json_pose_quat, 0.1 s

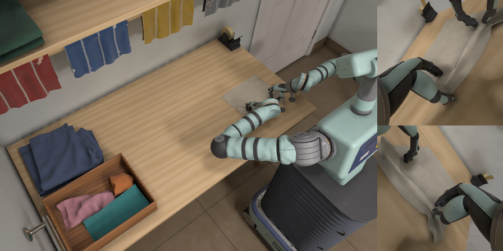R 429 -63 827, -1 -1 -100, 98 20 -1, 13, tips 14 32 101, 17 52 103, 4 63 104. L 425 87 812, 1 0 -100, -98 21 -1, 55, tips 13 -8 105, 18 -73 105, 4 -78 105. Base. Camera -103 896 2052, 44 -34 -83, -60 -80 2
{"right": {"position": [0.429, -0.063, 0.827], "rotation": [0.004, -0.631, -0.775, 0.006], "gripper": 0.013, "thumb": [0.014, 0.032, 0.101], "index": [0.017, 0.052, 0.103], "middle": [0.004, 0.063, 0.104]}, "left": {"position": [0.425, 0.087, 0.812], "rotation": [0.003, -0.630, 0.777, -0.003], "gripper": 0.055, "thumb": [0.013, -0.008, 0.105], "index": [0.018, -0.073, 0.105], "middle": [0.004, -0.078, 0.105]}, "base": [0.000, 0.000, 0.000]}

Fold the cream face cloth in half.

{"right": {"position": [0.429, -0.067, 0.836], "rotation": [0.009, -0.604, -0.797, 0.018], "gripper": 0.036, "thumb": [0.013, 0.015, 0.104], "index": [0.018, 0.064, 0.106], "middle": [0.004, 0.064, 0.106]}, "left": {"position": [0.424, 0.088, 0.808]}}
